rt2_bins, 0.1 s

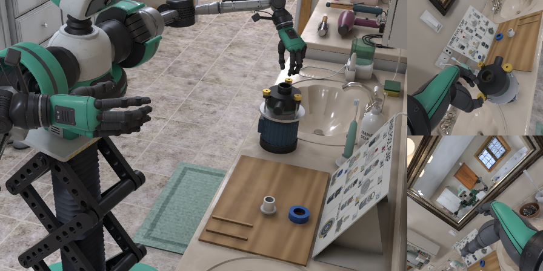R 426 -334 585, 31 95 -4, 95 -31 6, 96, tips 15 -12 123, 21 106 124, 4 106 125, -13 107 122, -28 104 102. L 385 623 267, 1 1 -100, -86 51 0, 35, tips 15 -22 124, 23 -72 125, 6 -72 125, -10 -41 66, -21 -39 60. Base. Camera 1016 -1106 1077, -41 75 -51, 87 50 4

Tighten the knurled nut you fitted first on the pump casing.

0 128 128 128 128 128 128 0 128 128 128 128 128 128 128 128 128 128 128 128 128 128 128 128 130 128 128 128 143 162 128 128 128 128 128 128 128 128 128 128 128 128 128 128 128 128 128 128
